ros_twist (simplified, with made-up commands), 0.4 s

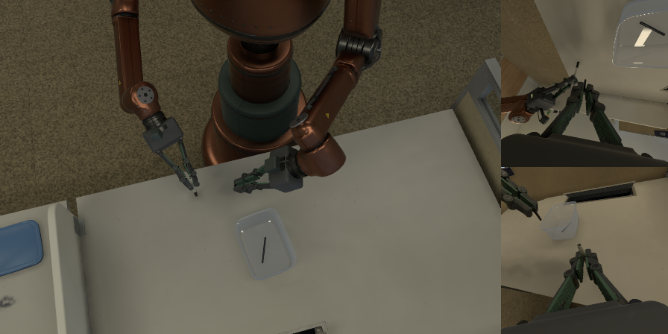R 496 68 100, 35 75 -56, 91 -42 0, 7. L 459 214 184, 35 -62 -70, 87 50 0, 7. Camera 822 474 1338, -33 -21 -92, -51 86 -1

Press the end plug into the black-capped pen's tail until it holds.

right_twist: {linear: {x: 0.000, y: 0.000, z: 0.000}, angular: {x: 0.00, y: 0.00, z: 0.00}}
right_gripper: {position: 0.000}
left_twist: {linear: {x: 0.072, y: -0.166, z: 0.025}, angular: {x: 0.02, y: 0.00, z: -0.75}}
left_gripper: {position: 0.000}
